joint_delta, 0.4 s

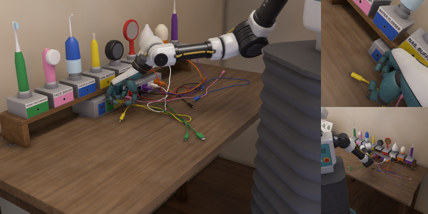R joints -1 38 88 30 -50 29, 452 -472 36, 7 16 -98, 91 -41 0, 12, tips 17 28 106, 18 66 107, 6 43 74, -10 40 66, -21 39 60. Torso joints 427. Base. Camera 635 757 533, -23 -90 -38, -97 25 -1

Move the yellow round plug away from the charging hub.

R501492493489505497501t500500500i500500500m500500500r500500500l500500500 B500500500
